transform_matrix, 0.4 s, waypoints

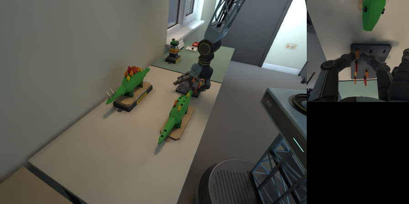R 417 -327 49, 1 -19 -98, 94 -34 8, 12, tips 0 -19 175, 30 125 157, 0 16 178, -30 122 159. Base. Camera 586 510 569, 8 -79 -61, -99 -12 2
matrix: 0.349 0.937 0.013 0.417 0.921 -0.340 -0.190 -0.327 -0.174 0.078 -0.982 0.049; gripper: 0.012; thumb: 0.000 -0.019 0.175; index: 0.030 0.125 0.157; middle: 0.000 0.016 0.178; ring: -0.030 0.122 0.159
base: 0.000 0.000 0.000

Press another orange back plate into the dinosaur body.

matrix: 0.349 0.937 0.013 0.415 0.921 -0.340 -0.190 -0.327 -0.174 0.078 -0.982 0.047; gripper: 0.000; thumb: 0.000 -0.012 0.176; middle: 0.000 0.008 0.178; ring: -0.030 0.124 0.157
